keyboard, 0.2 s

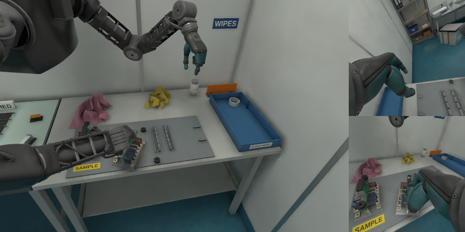R -201 614 573, -43 87 23, 47 0 88, 0, tips 21 45 81, 17 47 124, 6 44 74, -10 40 66. L 87 375 759, -3 99 -12, -54 8 84, 34, tips 15 -12 125, 15 -78 125, 6 -44 74, -10 -40 66. Base. Camera 1568, 3 63 77, 100 -5 0

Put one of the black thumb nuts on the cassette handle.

R> index 0 1 0 L> a16 f37 s19 i1 e6 x2 thumb 0 1 0 index 1 6 -1 middle 0 0 -1 ring 0 0 -1
